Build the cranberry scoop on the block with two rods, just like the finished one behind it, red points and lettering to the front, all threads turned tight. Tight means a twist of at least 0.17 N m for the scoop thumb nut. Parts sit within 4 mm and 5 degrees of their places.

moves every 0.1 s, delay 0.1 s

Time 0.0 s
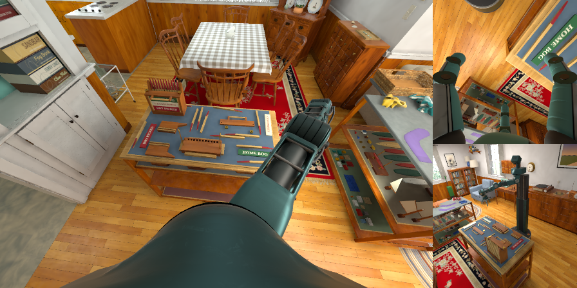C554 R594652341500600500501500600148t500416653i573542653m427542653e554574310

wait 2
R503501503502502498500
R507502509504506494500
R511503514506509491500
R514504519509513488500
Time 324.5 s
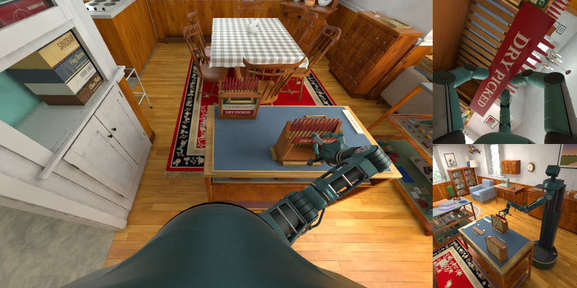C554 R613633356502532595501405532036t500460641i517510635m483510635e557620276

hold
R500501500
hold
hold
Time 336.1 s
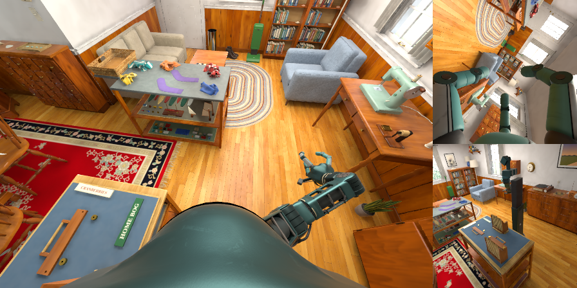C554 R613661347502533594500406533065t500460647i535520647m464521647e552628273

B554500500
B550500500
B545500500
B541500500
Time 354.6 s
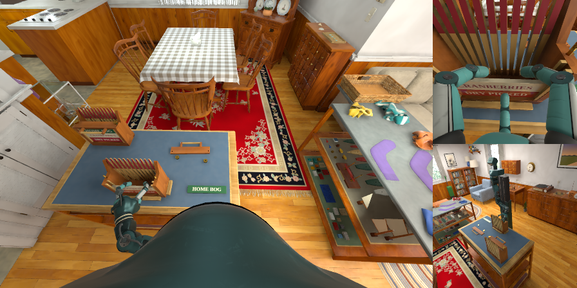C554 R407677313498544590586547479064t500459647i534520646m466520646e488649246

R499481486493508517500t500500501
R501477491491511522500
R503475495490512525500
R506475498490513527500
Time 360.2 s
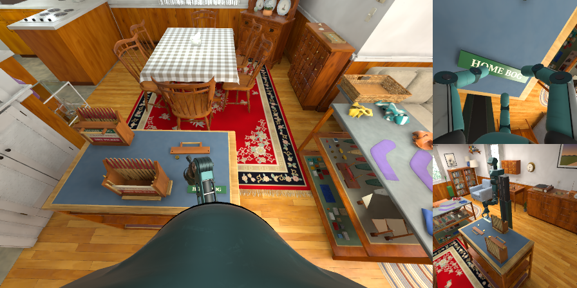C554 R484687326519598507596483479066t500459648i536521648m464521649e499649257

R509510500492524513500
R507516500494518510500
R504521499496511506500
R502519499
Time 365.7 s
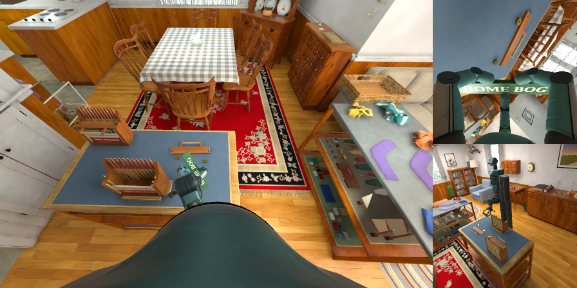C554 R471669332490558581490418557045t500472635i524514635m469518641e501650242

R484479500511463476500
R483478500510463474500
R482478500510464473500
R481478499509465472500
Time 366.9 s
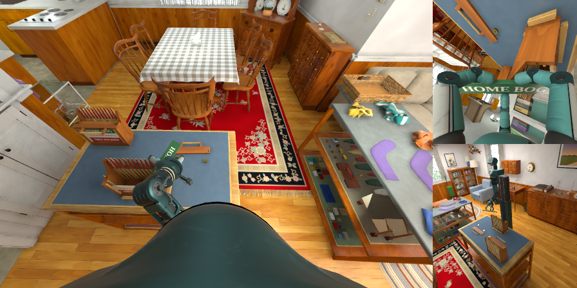C554 R443645328464574557425513435045t500472635i524514635m469518641e489649253

R472491492512474465500
R471493491513475464500
R470495490514476464500
R469497490515477464500
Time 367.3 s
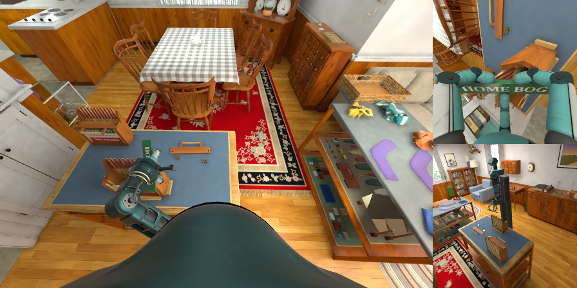C554 R430641324484577562473557422045t500472635i524514635m469518641e482648253

R468501489515478463500
R468503489516479463500
R468507488517479464500
R468510488517479464500
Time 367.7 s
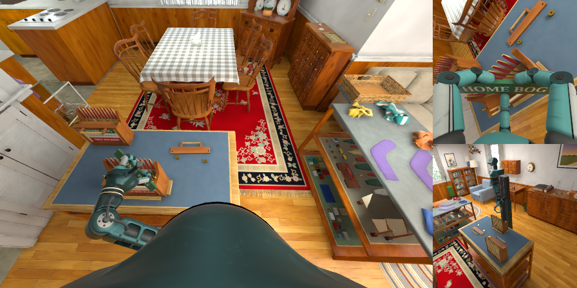C554 R417642320502564577534572439045t500472635i524514635m469518641e479647250

R470515489517480465500
R472518490517481467500
R477521493514484473500
R483521498510488481500
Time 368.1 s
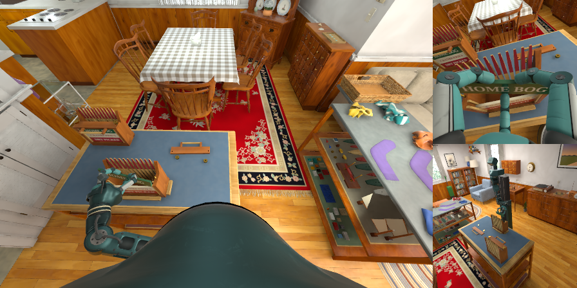C554 R405649316505540591579555471045t500472635i524514635m469518641e479648248

R491518502506492489500
R497513504503496495500
R500507503
hold
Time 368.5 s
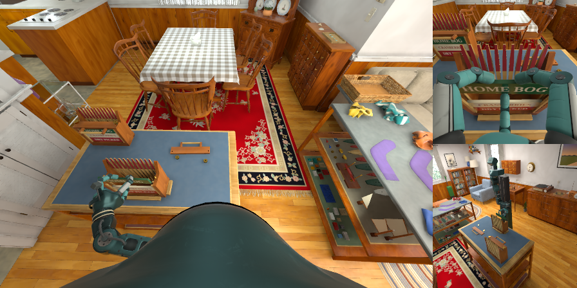C554 R402654317503534594586547481045t500472635i524514635m469518641e480648248

R500500500499499500500
hold
R501500500500500500500
hold
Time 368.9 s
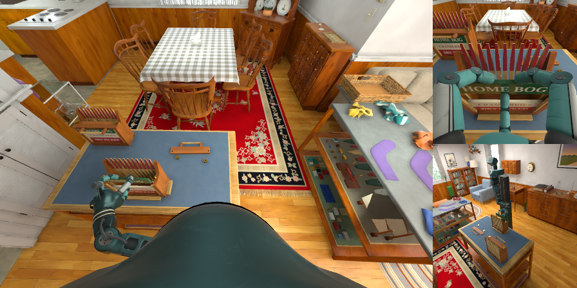C554 R402654317502535594586547481045t500472635i524514635m469518641e481648248

hold
R500505501499500500500
R500510502498500500500
R500507502
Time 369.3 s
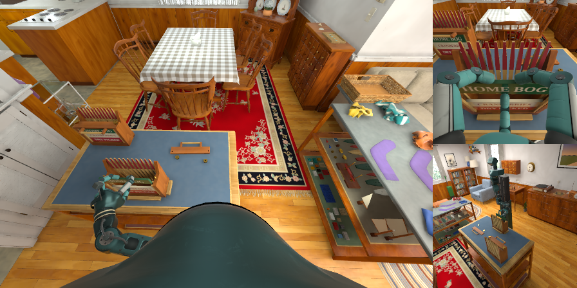C554 R402657317502536593586547480045t500472635i524514635m469518641e481648248

R500502501
hold
hold
R500502500500499500500
R500503500
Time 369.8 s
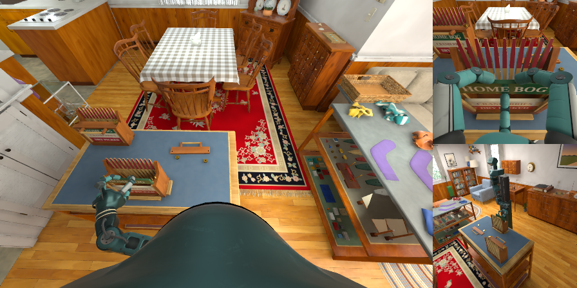C554 R402658317501536593586547481045t500472635i524514635m469518641e481648248

R500504500
R500504500
R500503500
hold
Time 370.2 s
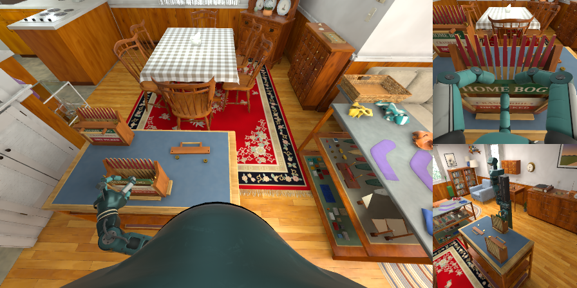C554 R402659317501536593586547481045t500472635i524514635m469518641e481648248

hold
hold
R500505500
R500510500
R500514500
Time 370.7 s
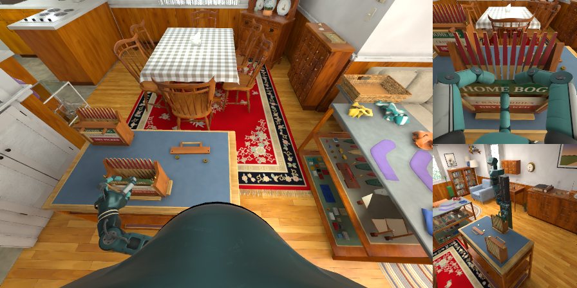C554 R402661317501536593586547481045t500472635i524514635m469518641e481648248

R500516500
R500514500
R500511500
hold
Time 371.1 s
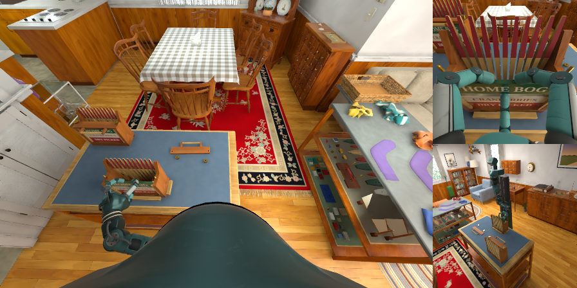C554 R402667317501536593586547481045t500472635i524514635m469518641e481648248

hold
hold
R500500499t500501501i497499500m509495496
Rt500498506i502501505m504498500
R500500498t500493508i506503507m499501503
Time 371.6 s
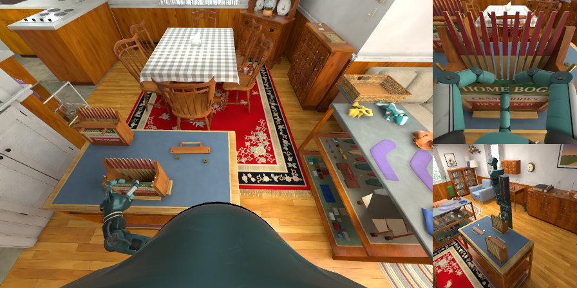C554 R402668317501536593586547481045t500471636i524514635m469518642e481648248

R501500497t500488510i508504508m497502504
R501500496t500490506i510506508
R500500494t500493504i506503505m498501502
R500496488499501500500t500499501
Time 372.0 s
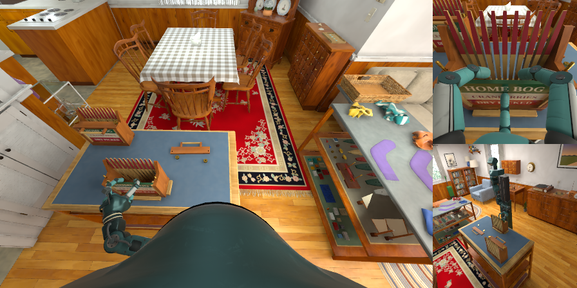C554 R402668316501536593586547481062t500460646i533519645m466520646e481648247

R500490485499502502500t500501500
R502478488497508506500t500496505i505503506m496503506
R505467494494514510500t500490505i509505506m491505506
R508458504492518513500t500485504i513507505m487507505
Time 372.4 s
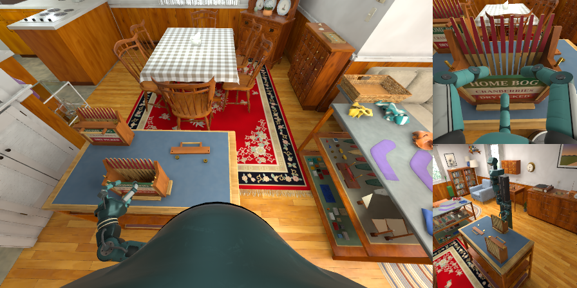C554 R403661311506540592581551472070t500457650i537522650m463522650e478647247

R510453514491522515500t500484501i514508501m486508501
R512453523490524516500t500483500i515509500m485509500
R514456529490524516500t500483500i516509500m484509500
R516459535491524516500t500482500i516509500m484509500
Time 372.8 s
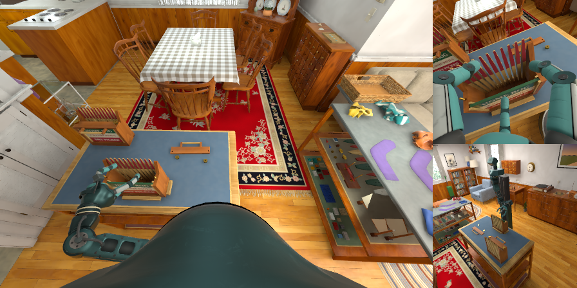C554 R408642317523556580554561442110t500436652i554531653m446531652e463642252

R517462539491524517500t500482500i516509500m484509500
R519467543491524517500t500489500
R522473545491524516500t500495500
R525480548491525515500t500498500
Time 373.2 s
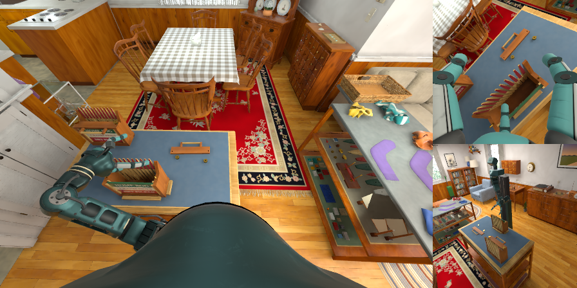C554 R416627334532573560513559421148t500417652i572542653m428542652e450630267

R527486550490525515500
R529491551490524515500
R531495551491524515500
R534498550491523515500
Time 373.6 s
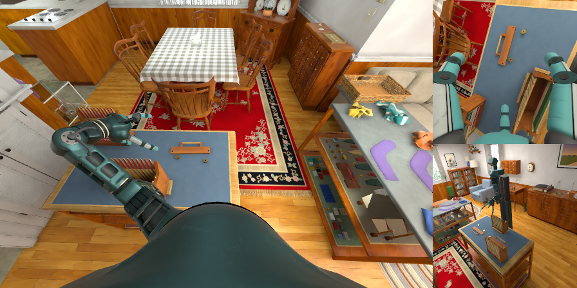C554 R428622355532588535470545416148t500415652i573542653m427542652e447615289

R536499549490523515500
R538499548491523515500
R539500545492523515500
R539500540492521515500
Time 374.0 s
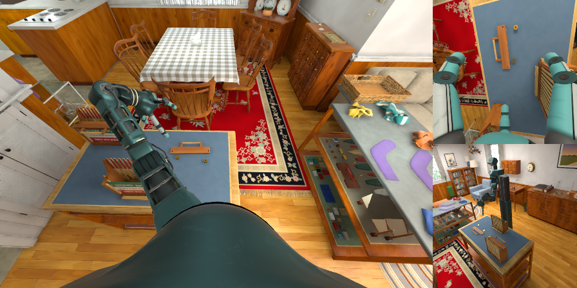C554 R443622375520597512434522428148t500415652i573542653m427542653e456598310

R536500534494519515500
R529500525496515512500
R520500515498510508500
R509499507499505504500
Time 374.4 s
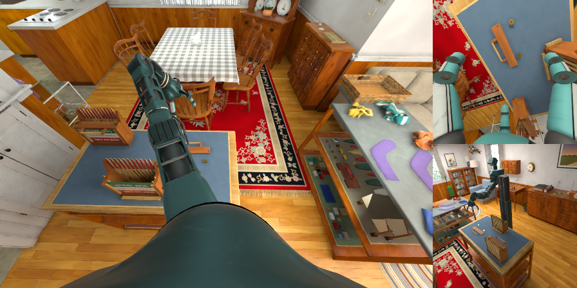C554 R457623388502600500415502447148t500415652i573542653m427542653e467583321

hold
hold
hold
hold
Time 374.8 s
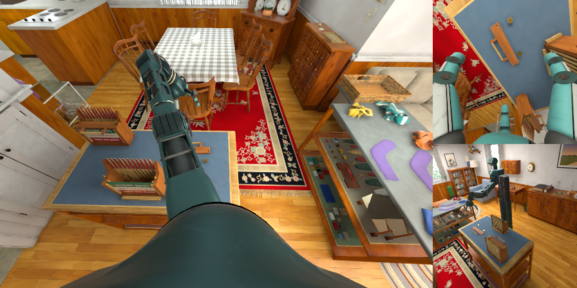C554 R458622389499600500414499449148t500415652i573542653m427542653e468582322

hold
hold
hold
hold
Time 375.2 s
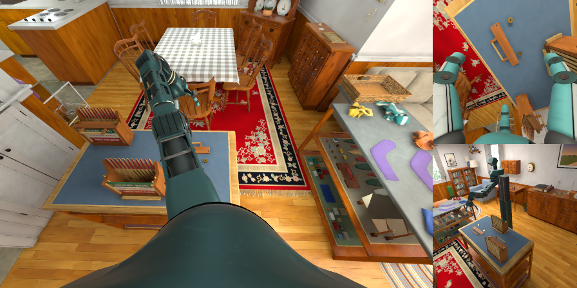C554 R458622389500600500414500449148t500415652i573542653m427542653e468582322

hold
hold
R501500500
hold
hold
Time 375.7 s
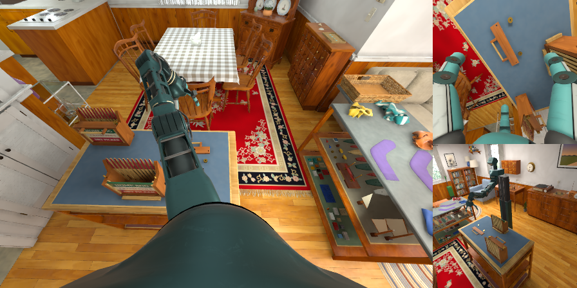C554 R458623389500600500414500449148t500415652i573542653m427542653e468582322

hold
R500501500
R500504500e500504500
R500509500e500509500
R500513500e500514500
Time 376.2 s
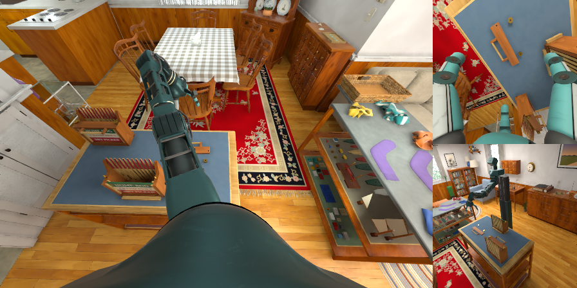C554 R458623389500600500414500449148t500415652i573542653m427542653e468583322

R500517500e500518500
R500521500e500521500
R500525500e500523499
R500525500e500523499
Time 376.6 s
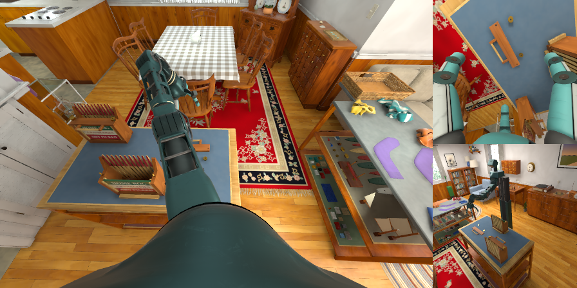C554 R458623389500600500414500449148t500415652i573542653m427542653e468584322

R500523500e500522499
R500521500e500521500
R500521500e500521500
R500520500e500521500
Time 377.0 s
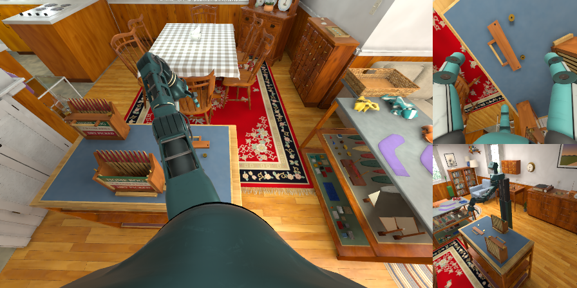C554 R458624389500600500414500449148t500415652i573542653m427542653e468584322

R500521500e500522500
R500522500e500522500
R500522500e500522500
R500522500e500522500
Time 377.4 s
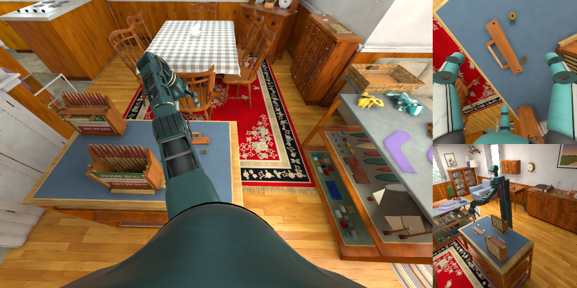C554 R458624389500600500414500449148t500415652i573542653m427542653e468584322

R500522500e500523500
R500522500e500523500
R500522500e500523500
R500522500e500523500
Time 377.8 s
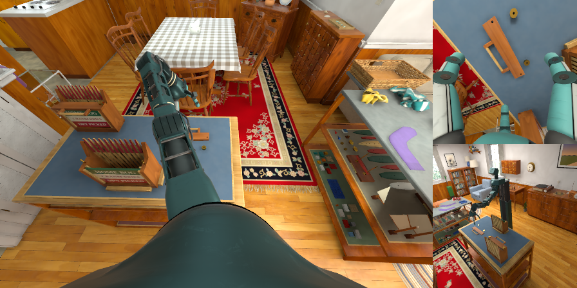C554 R458624389500600500414500449148t500415652i573542653m427542653e468584322

R500523500e500523500
R500522500e500523500
R500522500e500523500
R500523500e500523500
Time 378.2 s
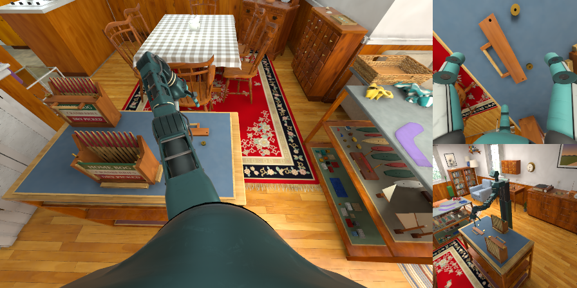C554 R458624389500600500414500449148t500415652i573542653m427542653e468584322

R500523500e500523500
R501523500e500523500
R501522500e500523500
R500520499e500522500
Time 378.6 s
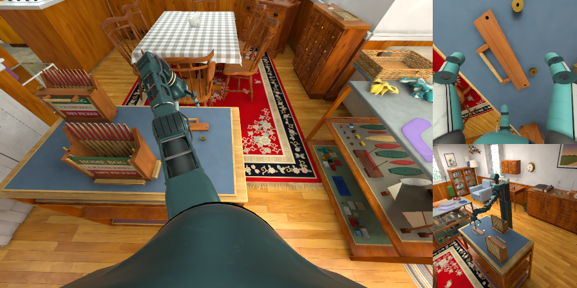C554 R458624389500600500414500449148t500415652i573542653m427542653e468584322

R500516499e499519500
R500512500e499514500
R500507501e500508500
hold
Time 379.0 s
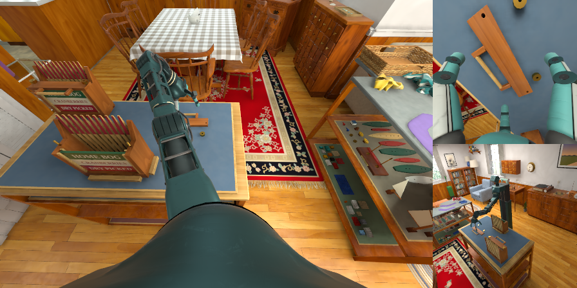C554 R458623389500600500414500449148t500415652i573542653m427542653e468583322

hold
Rt500501500
R500502500t500507500i495497500m505497500
R500503500t500512500i490494500m510494500
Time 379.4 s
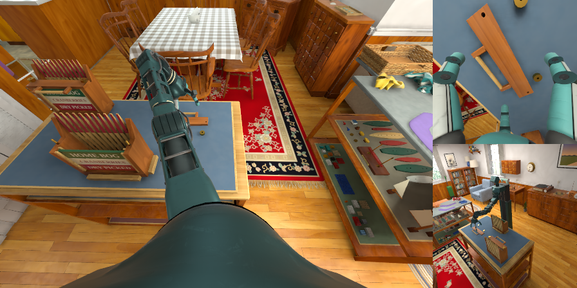C554 R458622389500600500414500449148t500416652i573542653m427542653e468582322

R500504500t500512500i490494500m510494500
R499504500t500509500i491495500m509495500
R499504500t500506500i491495500m509495500
R500504500t500504500i491495500m510495500
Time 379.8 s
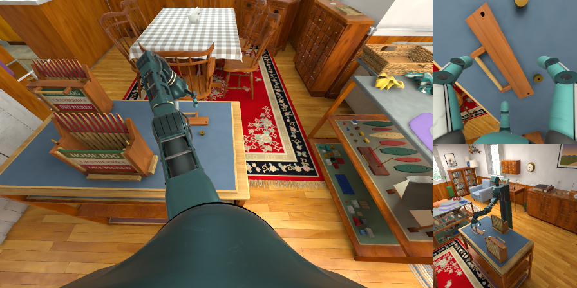C554 R458624389500600500414500449123t500430653i560535653m440535653e468583322

R500504500t500505500i491495500m509495500
R500504500t500507500i491495500m510495500
R500505500t500508500i491495500m510494500
R500505500t500508500i492495500m504498500
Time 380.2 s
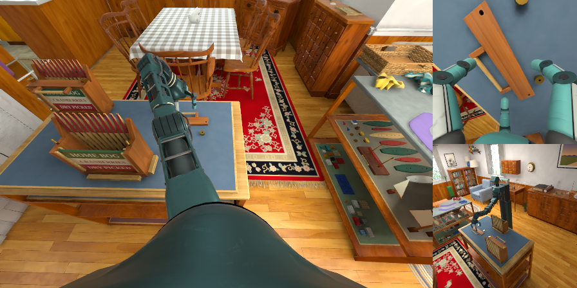C554 R458626389500600500414500449101t500438653i549528653m451528653e468584321

R500504500t500508500i496498500m504498500
R499504500t500508500i497498500m503498500
R499504500t500498500i497498500
R500503500t500507499i486492497m515492497
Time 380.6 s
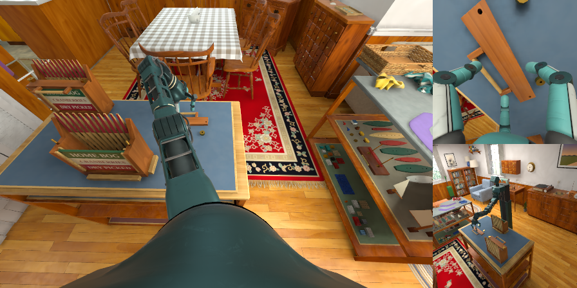C554 R458628389500600500414500449086t500447653i543525653m456525653e468584321

R500503500t500504500i500500499m501500500
R500503500t500511499i492496499m508495499
R500503500t500501500i507504501m493504501
R500503500
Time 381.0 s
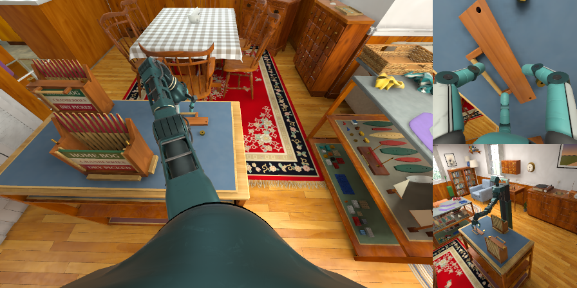C554 R458629389500600500414500449071t500454652i537521652m464521652e468585321

hold
R501502500t500498500
R501502500
R500502500
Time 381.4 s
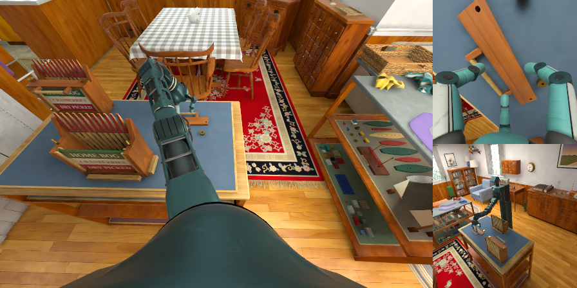C554 R458630390500600500414500449082t500451652i543525652m457525653e468585321

hold
R500501500
R500501500
hold
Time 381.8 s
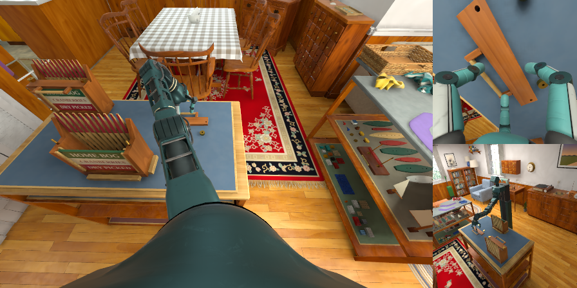C554 R458630390500600500414500449082t500451652i543525652m457525653e468585321

R500501500
hold
hold
hold
R501507500500500499500
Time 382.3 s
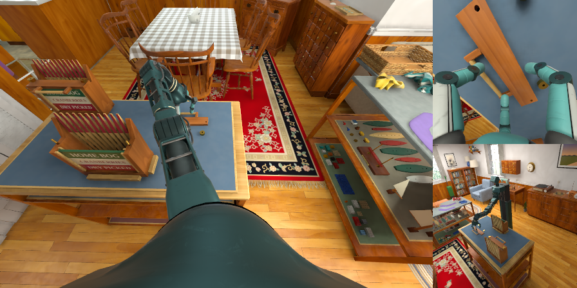C554 R458631390500600500414500449082t500451652i543525652m457525653e468585321

R501515500
R500518500
R500516500
R500509500501499500500
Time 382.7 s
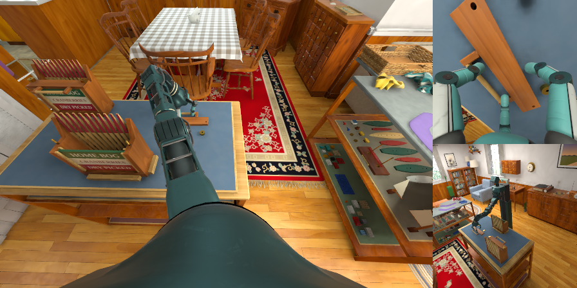C554 R458637390501600500414500449082t500451652i543525652m457525653e468588320

R500503500
R500502500500500500500
Rt500503500i498499500m502499500
Rt500505500i496498500m504497500
